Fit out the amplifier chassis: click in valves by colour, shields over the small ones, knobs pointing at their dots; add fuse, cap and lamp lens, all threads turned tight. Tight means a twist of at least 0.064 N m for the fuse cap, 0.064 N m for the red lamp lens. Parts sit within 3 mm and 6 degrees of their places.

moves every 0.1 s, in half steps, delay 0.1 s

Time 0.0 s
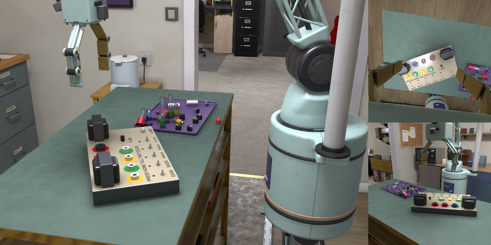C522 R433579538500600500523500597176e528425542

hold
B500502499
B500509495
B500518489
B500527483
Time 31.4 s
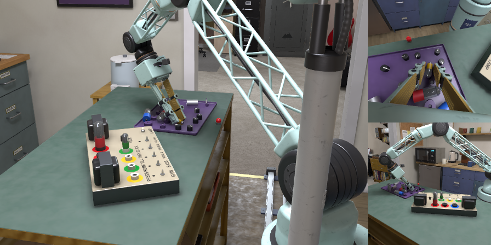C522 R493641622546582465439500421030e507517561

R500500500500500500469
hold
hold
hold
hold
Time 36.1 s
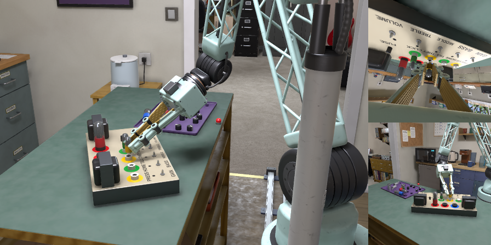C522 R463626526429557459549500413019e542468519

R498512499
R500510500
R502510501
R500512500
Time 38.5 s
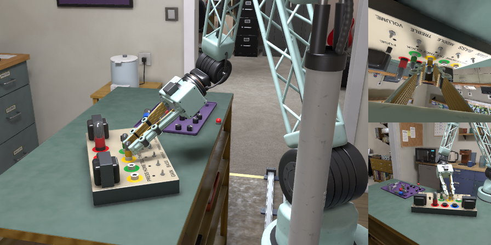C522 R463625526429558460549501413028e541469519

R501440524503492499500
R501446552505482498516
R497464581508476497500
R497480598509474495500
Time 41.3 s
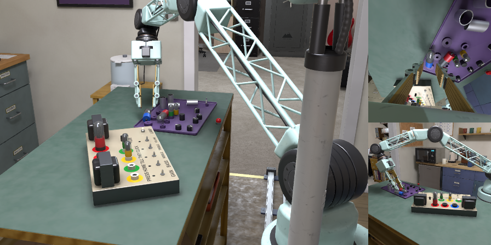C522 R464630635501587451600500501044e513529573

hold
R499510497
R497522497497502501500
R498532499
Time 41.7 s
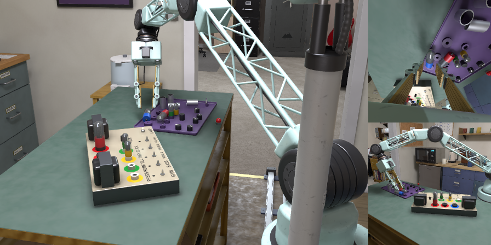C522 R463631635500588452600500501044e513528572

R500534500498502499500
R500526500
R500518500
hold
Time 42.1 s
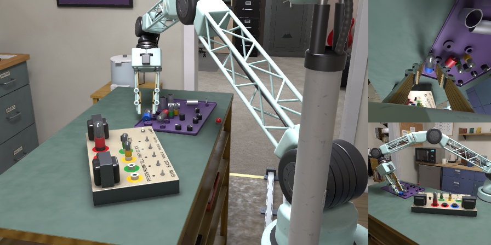C522 R463638634500587450600500500044e512532574

hold
hold
R500500500500500500460
R500500500500500500460
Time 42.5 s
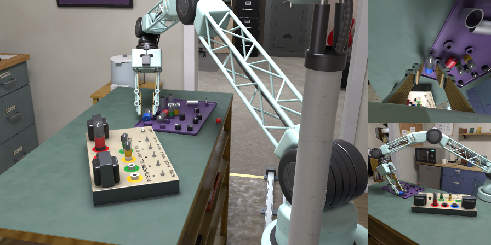C522 R463638634500587450600500500044e512532574

R500500500500500500460
R500500500500500500469
hold
hold
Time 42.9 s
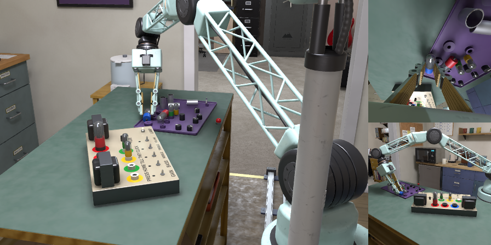C522 R463639634500587450600500500029e512532574

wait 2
R500486500
R500470500
R500452500505504498500
R499442497509508493500
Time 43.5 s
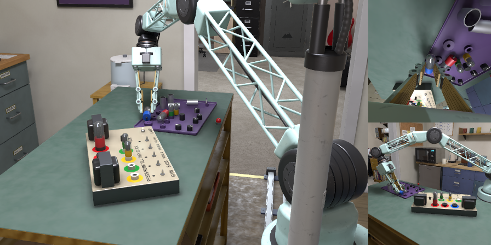C522 R463637634500587450600500500029e513531574

R496424488516512487500
R495414476522516483500
R491418453525518482500
R487434436525518482500
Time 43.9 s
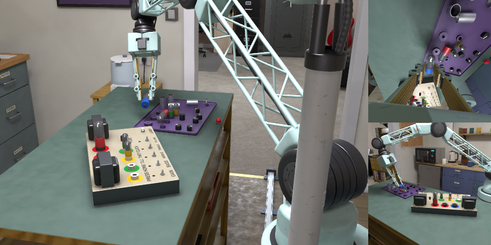C522 R462620632503591460599492489029e513516564

R484450422523518479500
R481460413523520479500
R480470406523520481500
R480476406523518481500
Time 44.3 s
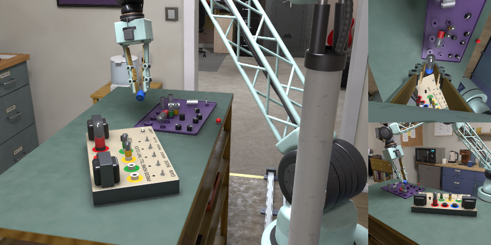C522 R459609615511596476594482472029e512494541

R480482406523518481500
R479484403523520481500
R479488403521520480500
R479490403521520480500
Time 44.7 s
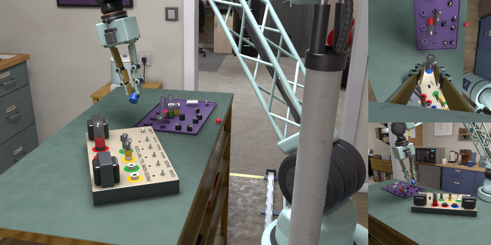C522 R454604594522597493586477454029e509480518

R479494403520520482500
R481494404520522482500
R481498404521522480500
R479500403521520480500
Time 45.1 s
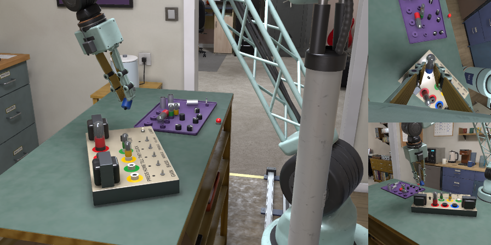C522 R450603573535593506574476437029e504474501

R479502403521522480500
R479502403520522482500
R479506403518522482500
R481508402519522480500
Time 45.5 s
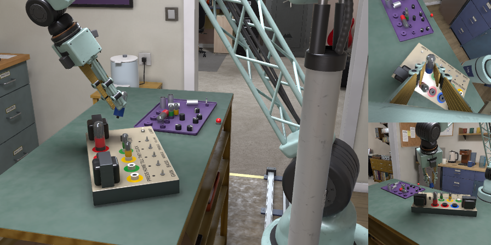C522 R446603554548587515562479424029e495475489

R479514403521522480500
R479516403521522480500
R480520406519524480500
R479526407519524480500
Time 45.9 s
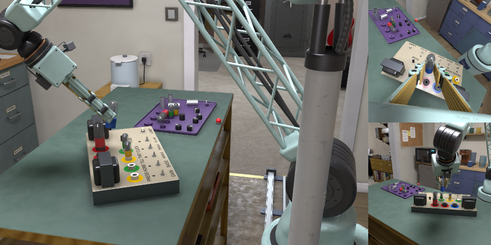C522 R441605530563575522545488412029e482480478

R483538420519522480500
R486550434518520482500
R491552459512516487500
R497546481506510491500
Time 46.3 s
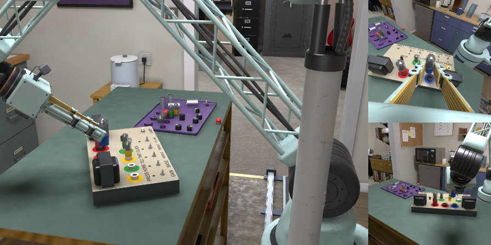C522 R437612512576561523530498405029e466491471

R502534496501506498500
R500524500
R500512500
hold
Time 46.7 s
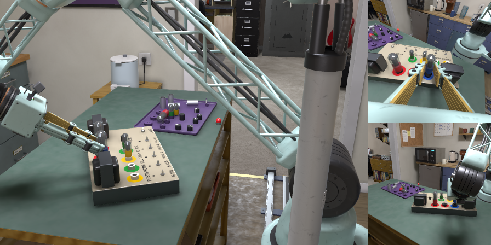C522 R436620510579557521526500403029e459498472

R500500500500500500500
hold
hold
R500506500
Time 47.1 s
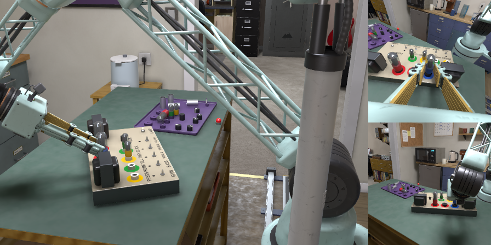C522 R436621510579558521526500403029e459498472

R500510500502500501500
R500512500
R500510500
R499510502
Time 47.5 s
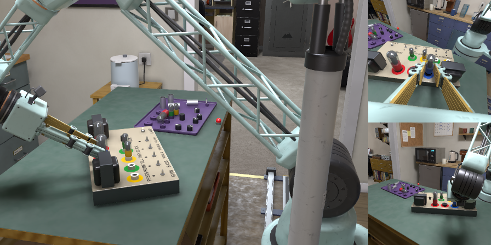C522 R436623510579558521526501403029e459499472

R500512500
R500514500
R501516498
R500520500
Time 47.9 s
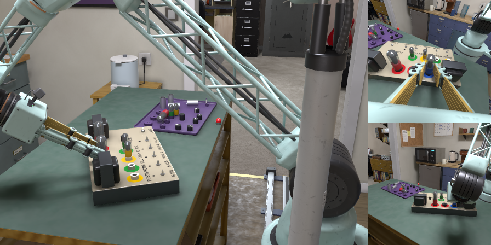C522 R436624510579557522526501403029e457500472

R500520500
R500516500498500504500
hold
hold
R500508500
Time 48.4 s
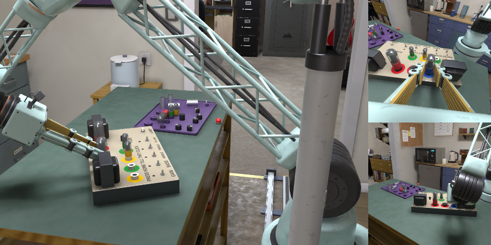C522 R436625510580556522526501403029e456501472

R500502500498500504510
hold
hold
R500500500
hold
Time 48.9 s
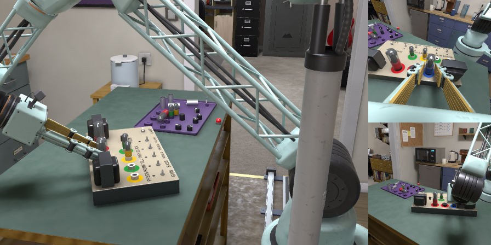C522 R436625510579557522526501403036e457500472

hold
hold
R500486500
R500468500
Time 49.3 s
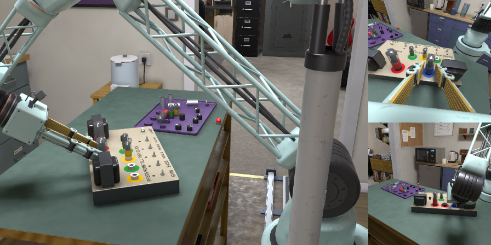C522 R436625510579558522526501403039e458500472

R500450500
R502438501
R503420508497498503500
R507410520495496507495
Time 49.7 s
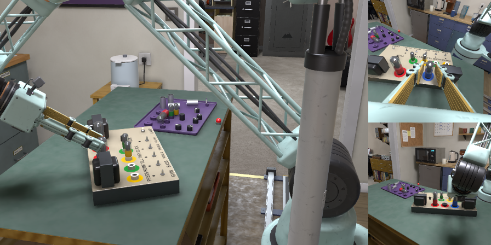C522 R436615510579558522526501403039e462495471

R521426549494494510500
R531454577491490511500
R539472596490490513500
R538484597492490514500
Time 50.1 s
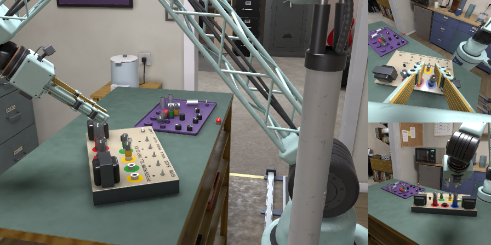C522 R440599520572565522531498405034e477483474

R540490598494488515500
R538494597494488515500
R540494598493488517500
R537498599493488517500
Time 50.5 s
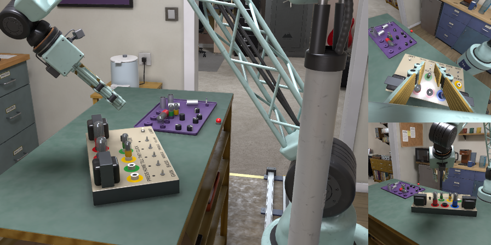C522 R450596542563574521537495407034e490476483

R539500600493488517500
R539502600493488517500
R540502598493488517500
R538504597493488517500
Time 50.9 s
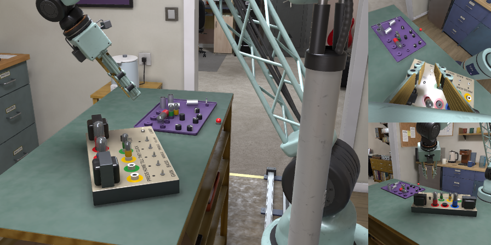C522 R458596563552583519544493411034e503471491

R539504600493488517500
R539506600493488517500
R539510600493488517500
R539512600496488516500
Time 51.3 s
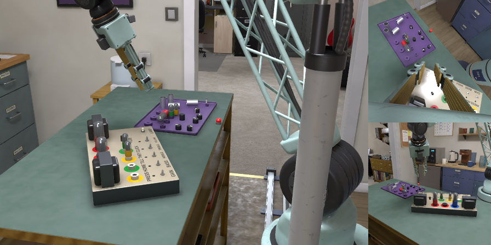C522 R467597585540590516552492415034e513470500

R540514598496490516500
R538514597493490517500
R537516599493488517500
R539520600495488517500
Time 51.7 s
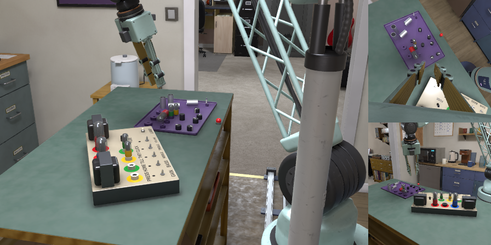C522 R476599606528595512559493419034e521472512

R538526597496490516500
R536530597494490515500
R536542592493490517500
R536552588493490517500
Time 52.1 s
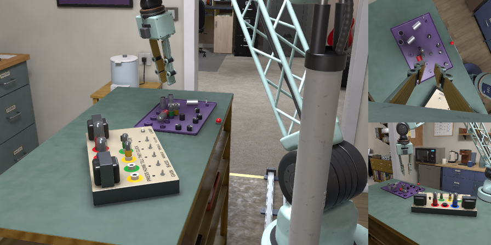C522 R485604627516598507566495425034e527477527

R527568571496490516500
R519580553496490516500
R512572529497492512500
R504558512499496508500
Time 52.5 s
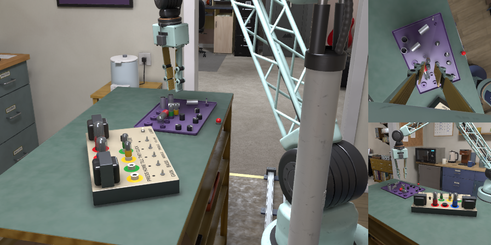C522 R491617643504600501572498430034e532487543

R497542501500498504500
R498528499
R499514497
R498504499502500501500
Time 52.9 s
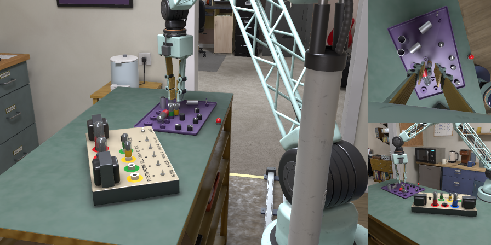C522 R492627645500600499573499432034e532490547

hold
hold
hold
R500510500
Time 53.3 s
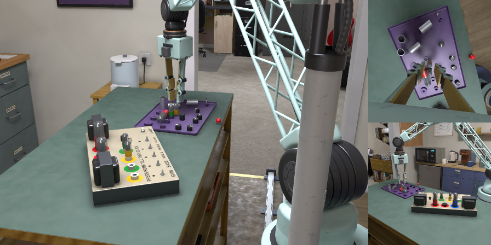C522 R492627645500600500573500432034e532490547

R500520500
R500532500
R500536500
R500538500
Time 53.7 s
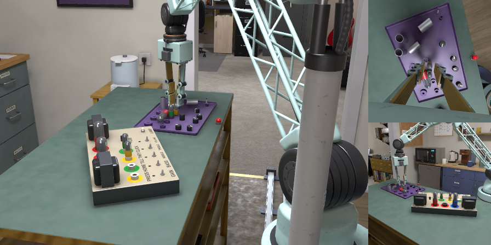C522 R492632644500600500573500432034e532491548

R500534500
R500524500
R500514500
hold
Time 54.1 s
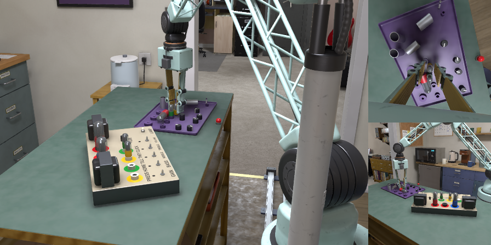C522 R492639645500600500573500432034e531494551

hold
R500500500
R500500500500500500466
hold
hold
